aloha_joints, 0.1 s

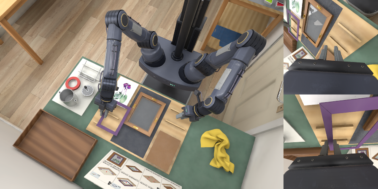R joints -5 29 5 89 -40 39 28, 609 -196 63, 50 -1 -87, -2 100 -2, 16. L joints -5 5 -8 106 11 55 18, 438 190 115, 25 -45 -86, -42 75 -51, 22. Torso joints 350. Base. Camera 776 135 1113, -33 -17 -93, -46 89 0
[-0.094, 0.091, -0.145, 1.848, 0.189, 0.966, 0.321, 0.20, -0.079, 0.514, 0.079, 1.561, -0.700, 0.676, 0.483, 0.14, 0.350, 0.000, 0.000, 0.000]

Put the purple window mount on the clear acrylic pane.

[-0.094, 0.091, -0.146, 1.848, 0.189, 0.966, 0.320, 0.20, -0.219, 0.468, 0.037, 1.659, -0.768, 0.698, 0.651, 0.00, 0.350, 0.000, 0.000, 0.000]
